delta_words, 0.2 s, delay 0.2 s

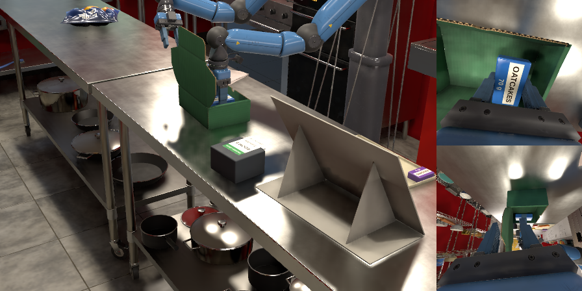R -172 634 2131, 20 69 -69, 89 17 43, 43. L -1 763 1887, 1 100 0, 44 0 -90, 56. Base. Camera 1801, 0 44 90, 100 0 0

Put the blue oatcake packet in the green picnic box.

R right 0 L left 1 down 46 near 1 tipaway 0 open 11 B500500500
